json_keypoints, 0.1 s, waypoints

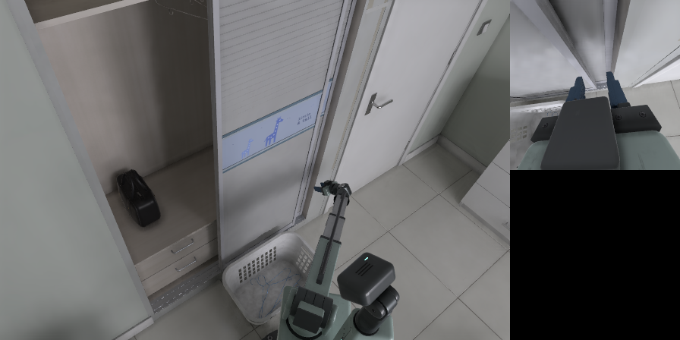R -7 -900 587, 54 -52 -66, -70 -71 -1, 42. Camera 244 571 2418, 6 -64 -77, -99 -16 5
{"arm": {"points": [-71.8, -837.0, 665.7, 15.0, -877.5, 587.0, -28.7, -922.1, 586.5]}}

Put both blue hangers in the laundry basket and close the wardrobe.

{"arm": {"points": [-72.1, -839.1, 667.5, 14.8, -880.8, 589.5, -29.2, -925.1, 589.2]}}
